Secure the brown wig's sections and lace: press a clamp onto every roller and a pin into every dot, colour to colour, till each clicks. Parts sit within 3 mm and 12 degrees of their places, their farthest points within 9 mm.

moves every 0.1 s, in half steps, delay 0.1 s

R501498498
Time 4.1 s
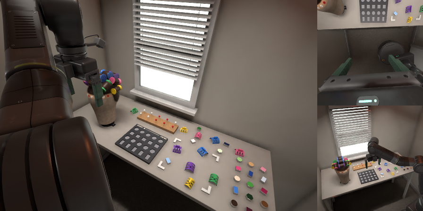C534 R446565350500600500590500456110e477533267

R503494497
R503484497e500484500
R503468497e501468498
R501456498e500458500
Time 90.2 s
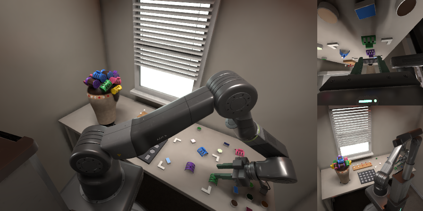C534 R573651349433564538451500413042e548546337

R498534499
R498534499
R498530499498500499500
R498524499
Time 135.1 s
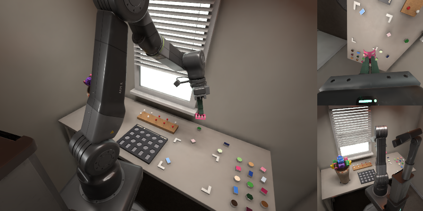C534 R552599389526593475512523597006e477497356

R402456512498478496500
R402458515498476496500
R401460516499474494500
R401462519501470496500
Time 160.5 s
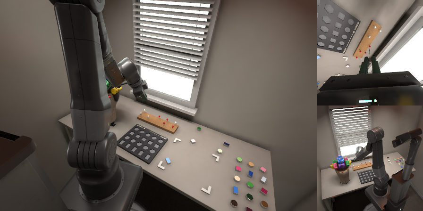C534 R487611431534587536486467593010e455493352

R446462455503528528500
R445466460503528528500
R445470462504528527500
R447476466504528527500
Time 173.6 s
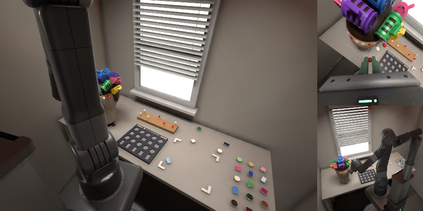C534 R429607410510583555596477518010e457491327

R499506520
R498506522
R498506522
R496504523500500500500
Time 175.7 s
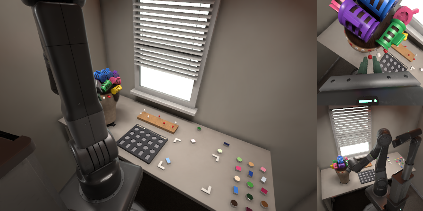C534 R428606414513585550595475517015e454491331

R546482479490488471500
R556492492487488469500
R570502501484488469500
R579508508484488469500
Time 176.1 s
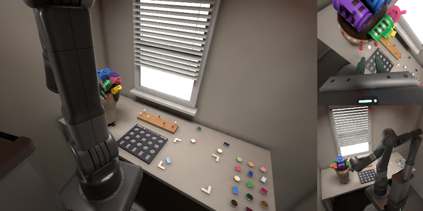C534 R437602409526585546587459527028e458491326

R588514513483488470500
R594518518480488471500
R601524522479488472500
R603528526478488474500
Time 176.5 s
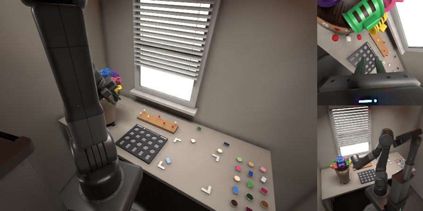C534 R456605412540583538574446541028e454491330

R602532528476488475500
R601534529478488476500
R601536529478490479500
R599536531476490482500
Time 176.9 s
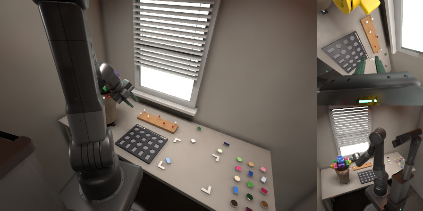C534 R477612417552581528559443557028e450492346

R598540529473490483500
R597542531474490484500
R595544532473490485500
R594544531470490486500
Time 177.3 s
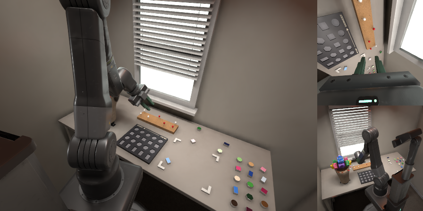C534 R499620424560578516547449572028e455497367

R589548530470490486500
R588550529469490487500
R583552528466490490500
R575552526465490492500
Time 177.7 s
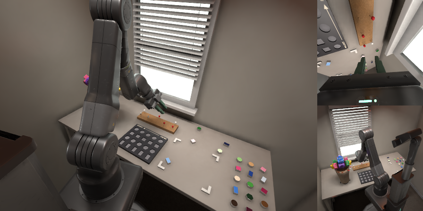C534 R518630430567575503537463585028e466508386

R563550521465490495500
R554550516467490496500
R542548512471492497500
R530544507476494498500
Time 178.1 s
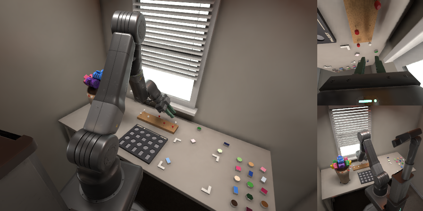C534 R533642435570571489530486594028e475520402

R517536504483496499500
R507526501488498498500
R501514498494498501500
hold
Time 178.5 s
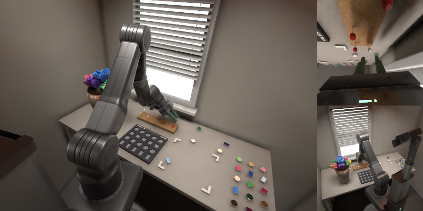C534 R538650436571568481527499596028e479529409

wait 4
R498498499
hold
R498498499
hold
hold
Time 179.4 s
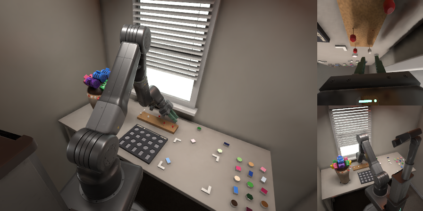C534 R538650436570568481526500597028e479530410

R500514500
R501528498
R501534498
R500528500
R498516499501502498500
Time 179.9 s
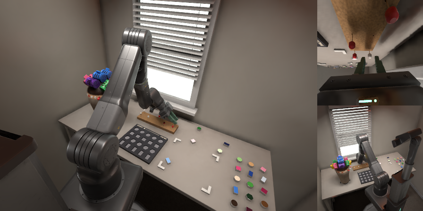C534 R538655436570568481526500597028e480533412

R500504497
R500500497500500500500
R500498497500500500472
R498498499500500500500
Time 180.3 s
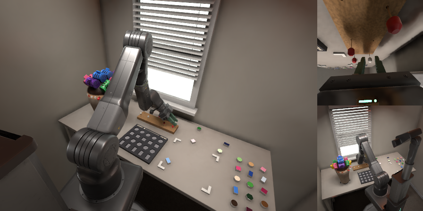C534 R538658436571568481527500596028e480535414

hold
hold
hold
hold
R500496500
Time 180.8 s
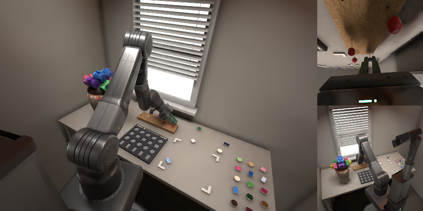C534 R538658436571568480527500596010e480535414

R500478500
R498456499
R494436498504504501500
R487426494509508505500
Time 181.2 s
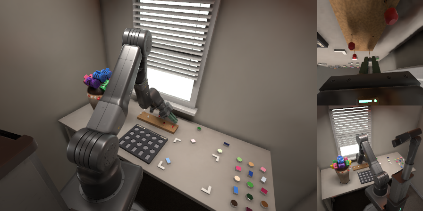C534 R538653436571568481527500596010e479532411

R471420488517516511500
R454420480523522516500
R440422476524524518500
R431426474524524518500
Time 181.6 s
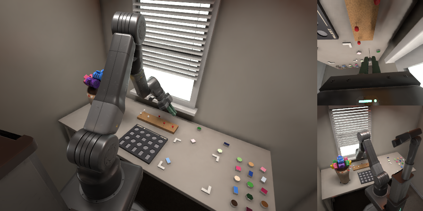C534 R532637434563575482537491592010e473517399

R424428473524524518500
R418432468523524516500
R412436465523524516500
R409440466522524518500
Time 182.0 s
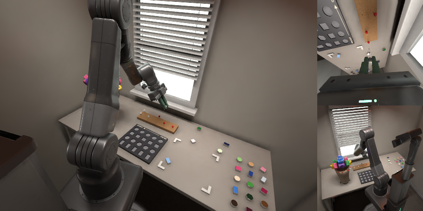C534 R516621428551585487554480582010e463503380

R406444466522524518500
R403448466521522515500
R402452465521522515500
R399456465520522517500
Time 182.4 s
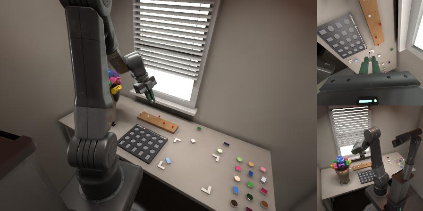C534 R495609422539592495570475567010e455495358

R399460465522522518500
R398464467523522516500
R395468467523522516500
R393474469522524518500
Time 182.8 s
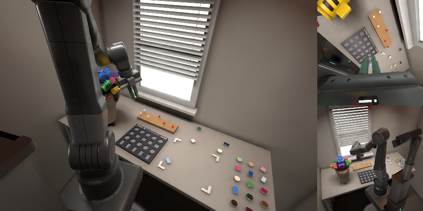C534 R473600414528596506582473551010e453491336

R394480471523524519500
R394486474526524519500
R399492478526524519500
R404498480524524518500
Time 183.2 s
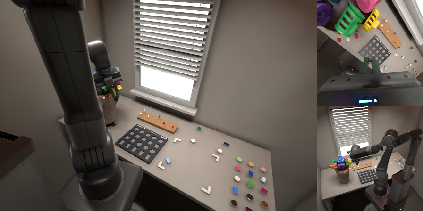C534 R450596408518596519592477530010e459492321

R412506487523526519500
R421514492525526520500
R432520501526524519500
R442526507526524516500
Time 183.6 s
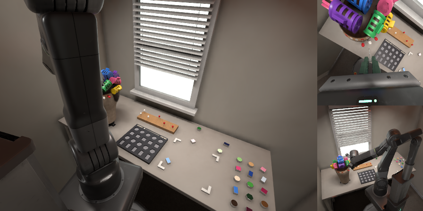C534 R432597405510593534599486509010e465492319

R454532511523522516500
R466536516520518514500
R480532517514512512500
R490526518508506506500
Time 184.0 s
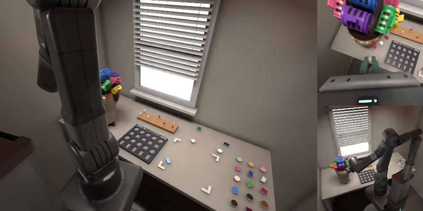C534 R422603407507587548600497491010e460492325

R497514510
R500504503502502501500
hold
hold
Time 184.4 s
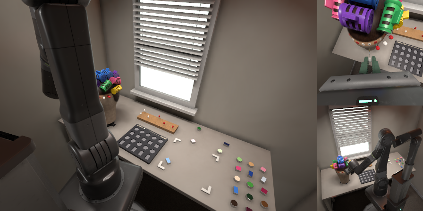C534 R420606409506586551599500488010e455491329

hold
hold
R502502501
hold
R502500501
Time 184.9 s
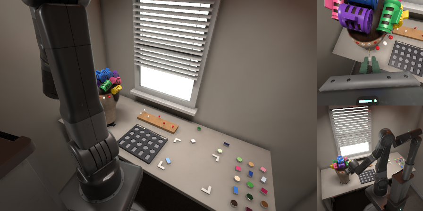C534 R420607409506586551599500487010e455491329

hold
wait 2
R501502508496500499500
R502502517493500499500
R503504521494500501500
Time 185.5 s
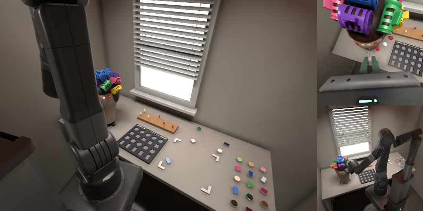C534 R420607411506587550599500488010e455491330

R505504522
R505504522
R503504521
R502504520
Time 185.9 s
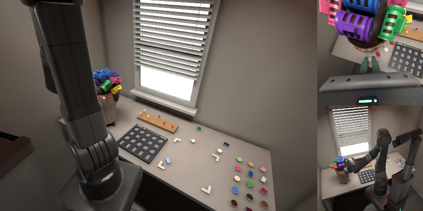C534 R421608415506587548599500488010e452491333

R502502520
hold
hold
hold
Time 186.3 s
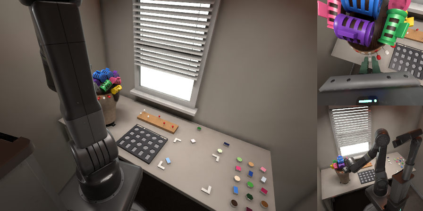C534 R421608417506588548599500487010e450491335

R502500504
R500500500500498500510
R501500498500498500505
hold
hold
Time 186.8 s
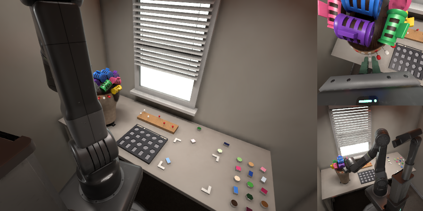C534 R421608417506588547599500488010e450491335

R500498497
R500488484
R500478469499502502513
R503474456496510507500
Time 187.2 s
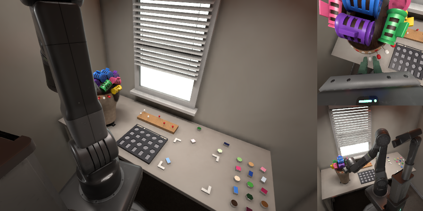C534 R421607416506588548599500488015e452491333

R508480450492520516500
R514488455488524521500
R521496465486526523500
R527502473486528523500
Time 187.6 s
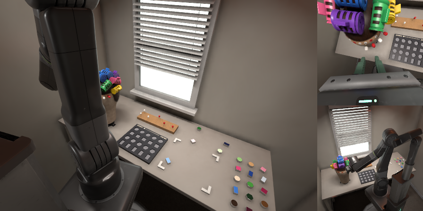C534 R422603406502590543597509476028e462492323

R532508477485528524500
R537512484485528524500
R540514492486528523500
R545518499486528523500
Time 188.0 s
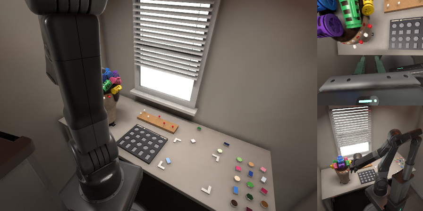C534 R429604401493594534587522455028e465493316

R550520503486528523500
R552524509486530523500
R552526515486530523500
R557530522486528523500
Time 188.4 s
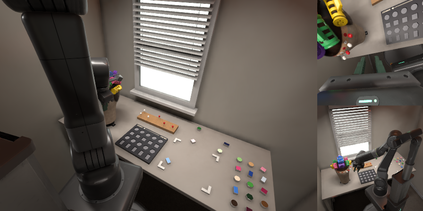C534 R439609401483595527570531436028e459492316

R559532526486528523500
R561534533486528523500
R561534536486528523500
R562536541486528523500
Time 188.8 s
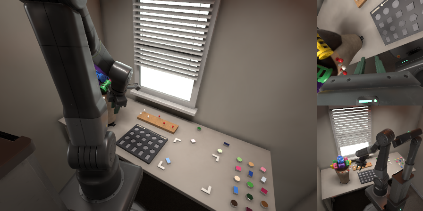C534 R452616406471593522549534420028e454491333

R561538546486528523500
R560540547486528523500
R557540550488528521500
R556540555488528521500
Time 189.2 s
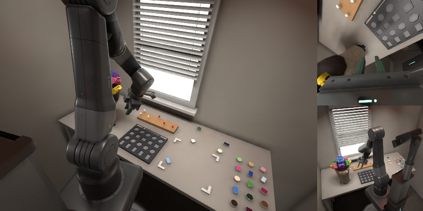C534 R465624416459589520524532408028e462495357

R555540556486528523500
R552540556488528524500
R548540555488528524500
R543538554486528523500
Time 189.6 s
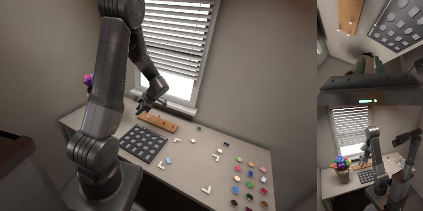C534 R477633428449583521499525403028e476504377

R539538556486528523500
R533536554489530522500
R529536550489528522500
R523536545489524519500
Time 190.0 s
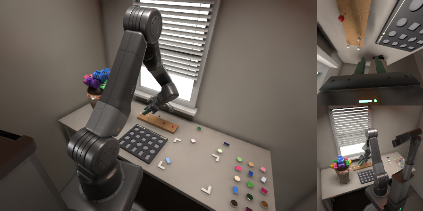C534 R486641440440575526475513404028e489516390

R519536539492522516500
R511528527494516513500
R504520514496510507500
R501510506
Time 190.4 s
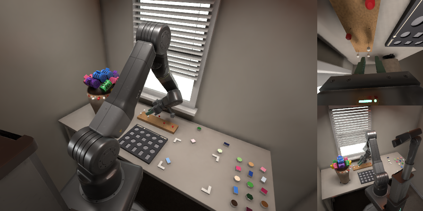C534 R491649449434569530459501409028e497526398

R500502500500502500500
hold
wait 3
R497498497
hold
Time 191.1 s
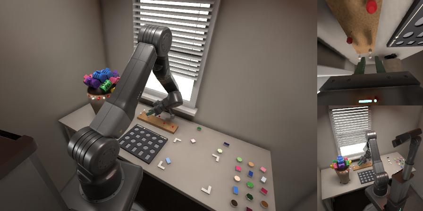C534 R491650450434568531457500410028e497528399

R497498497
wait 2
R496514499
R494530498
R496534499499500502500
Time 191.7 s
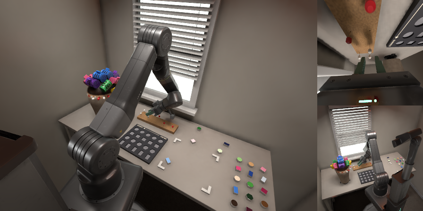C534 R490651449434568531457500410028e498528399

R498528499
R500516497
R498504499
R498500499
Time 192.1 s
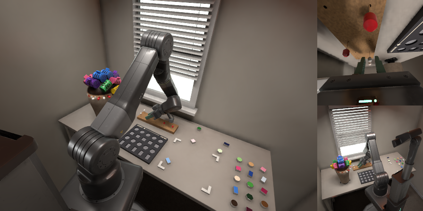C534 R490658449434568531457499410028e500533402

R498500499501500498472
hold
R498498499500500500500
hold
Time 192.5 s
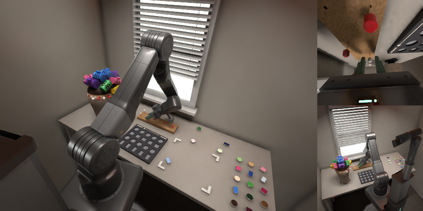C534 R490658449434568531457500410028e500532402

hold
hold
R498496499
R498478499
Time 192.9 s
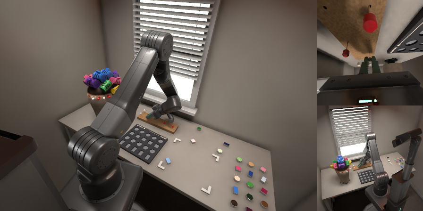C534 R490658449434568531457500410010e500533402

R498458499
R498438493503496497500
R496426486502494494500
R487416471505488488500
